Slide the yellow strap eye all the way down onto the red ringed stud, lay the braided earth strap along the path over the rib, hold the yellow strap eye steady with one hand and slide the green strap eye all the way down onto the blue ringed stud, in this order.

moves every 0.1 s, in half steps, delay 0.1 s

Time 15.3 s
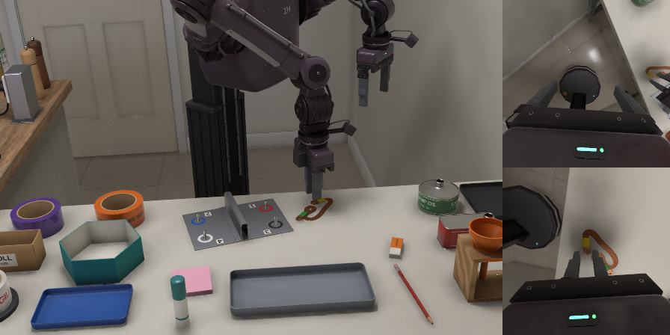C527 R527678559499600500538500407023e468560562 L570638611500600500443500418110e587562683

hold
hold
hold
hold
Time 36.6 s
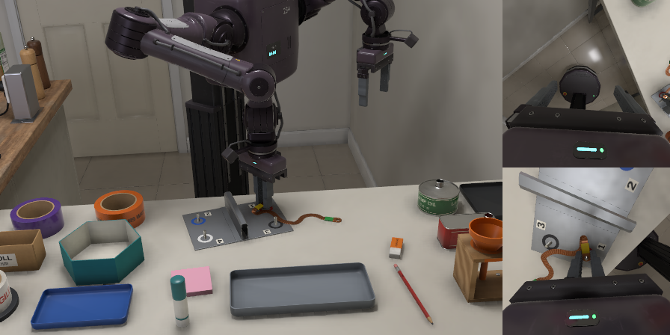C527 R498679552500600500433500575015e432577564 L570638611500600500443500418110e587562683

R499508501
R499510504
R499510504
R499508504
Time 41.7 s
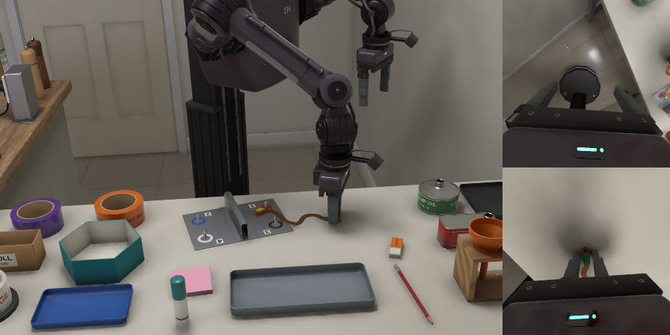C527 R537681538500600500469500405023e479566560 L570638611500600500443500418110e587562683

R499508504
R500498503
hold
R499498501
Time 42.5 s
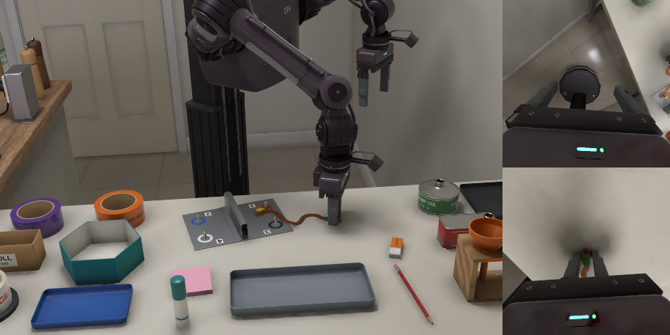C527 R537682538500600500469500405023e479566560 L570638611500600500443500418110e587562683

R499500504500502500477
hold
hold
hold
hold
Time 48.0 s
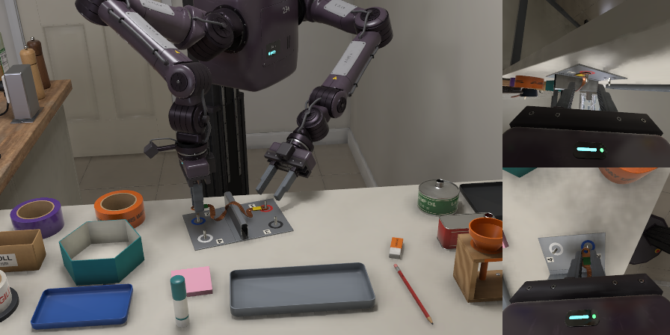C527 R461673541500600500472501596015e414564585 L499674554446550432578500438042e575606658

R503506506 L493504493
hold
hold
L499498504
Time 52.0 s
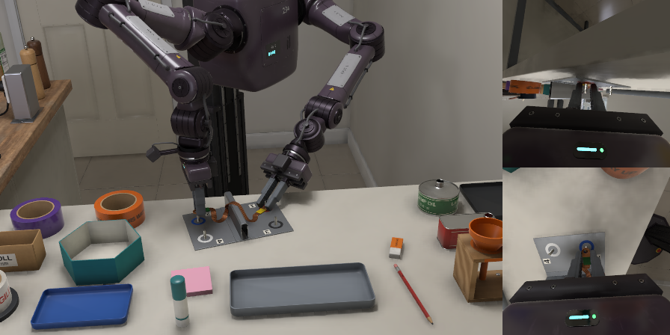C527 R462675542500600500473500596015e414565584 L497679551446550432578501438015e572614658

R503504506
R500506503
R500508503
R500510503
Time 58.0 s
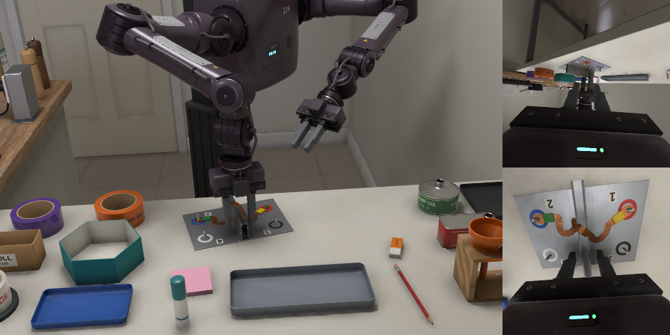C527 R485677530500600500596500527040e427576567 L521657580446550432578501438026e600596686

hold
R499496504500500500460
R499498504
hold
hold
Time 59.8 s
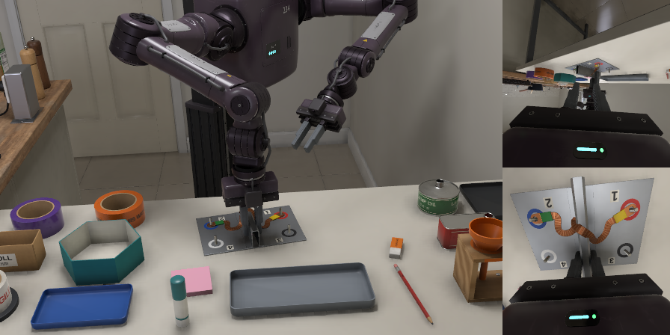C527 R492678522500600500598500519016e435580561 L521657580446550432578501438026e600596686

R556496448499514499500
R556496448499514499500
R549496455497514500500 L499498501
R538496464497512500500
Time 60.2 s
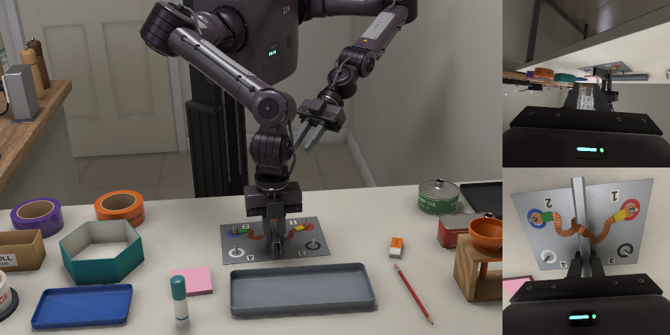C527 R504678510500600501600500508016e453574557 L521657580446550432579501438026e600596686

R524496476
R514496486497504500500 L499498504
R506496494
hold
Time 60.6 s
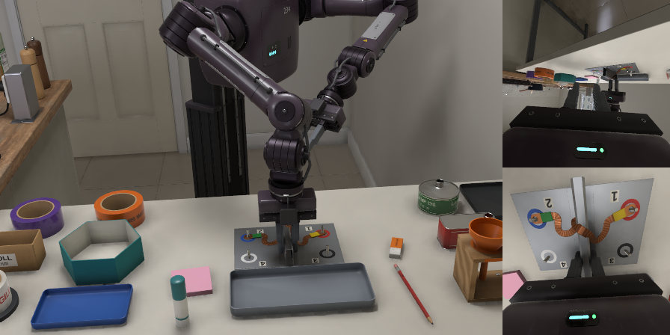C527 R510678505500600501600500503016e462575555 L521657580446550432578501438026e599596686

R500496503
hold
hold
L499498504
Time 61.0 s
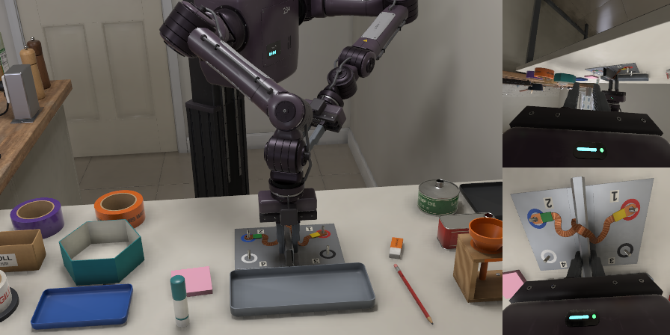C527 R510678505500600501600500503016e463575555 L521657580446550432578501438026e600596686

hold
R500496503497500500520
hold
hold
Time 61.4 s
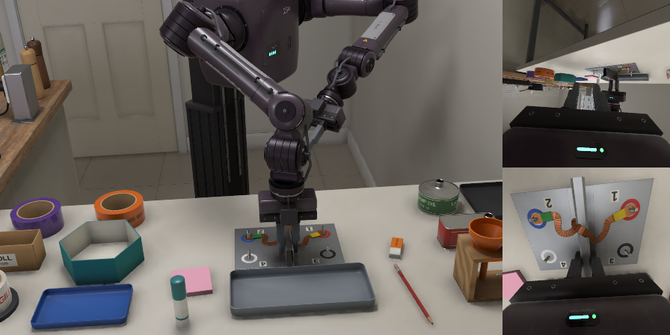C527 R510678505500600501600500503016e463575555 L521656580446550432578501438026e600596686

hold
hold
hold
R497490503
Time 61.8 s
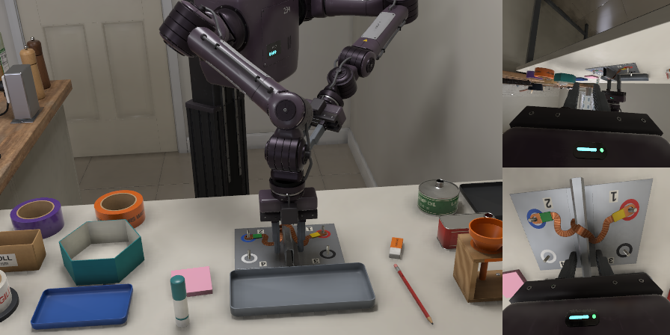C527 R510678505500600500600500503036e463574556 L521656580446550432578501438026e600596686

R497474503
R497454506
R496436513
R488430533
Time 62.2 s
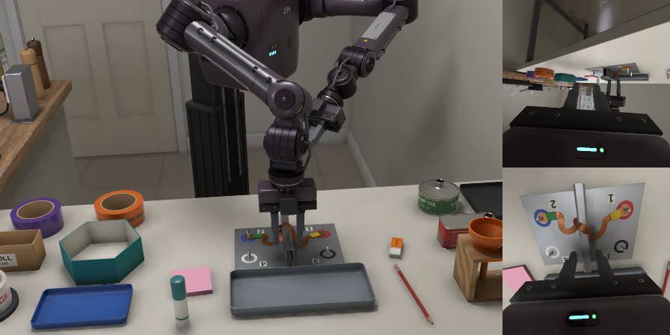C527 R509671506500600500600500503036e461572556 L521657580446550432578501438026e600596686

R480434558
R473440577
R470446582500500500500e434488525
R474454575e451478528
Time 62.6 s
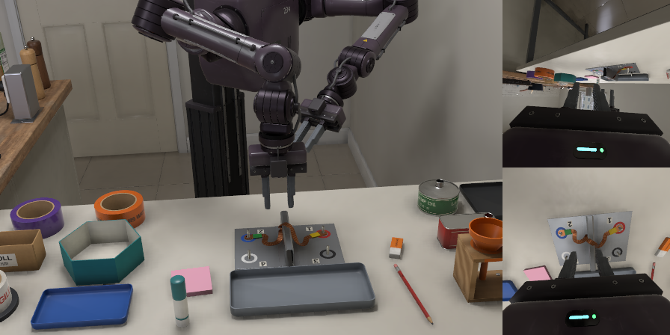C527 R505657519501600499600500503036e448568561 L521656580446550432578501438026e600596686

R481466560e471474524
R486478537e487478516
R492490517e500488506
R497498506
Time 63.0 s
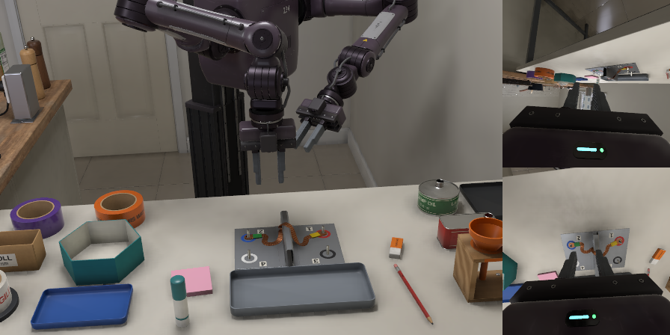C527 R501651529500600499600500503036e438564566 L521656580446550432578501438026e600596686

hold
hold
hold
hold
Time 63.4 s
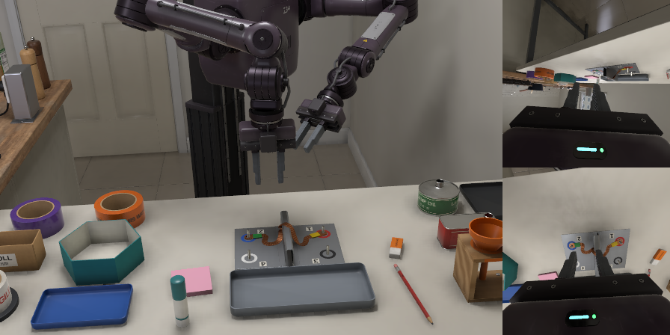C527 R501651529500600500600500503036e438563566 L521657580446550432578501438026e599596686

hold
hold
hold
hold
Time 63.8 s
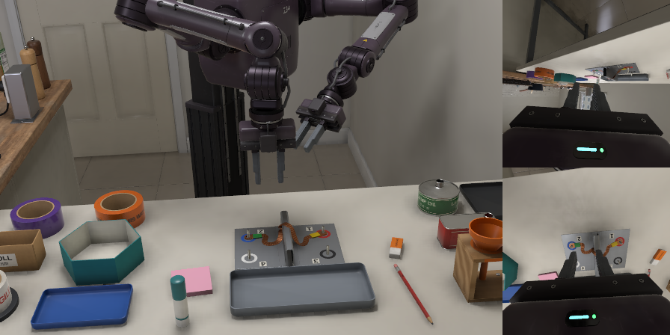C527 R501651529500600500600500503036e439563566 L521656580446550432578501438026e600596686

hold
hold
hold
hold
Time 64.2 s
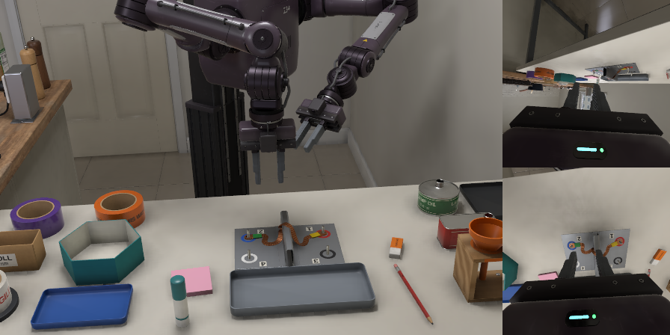C527 R501651529500600500600500503036e439563566 L521656580446550432578501438026e600596686

done
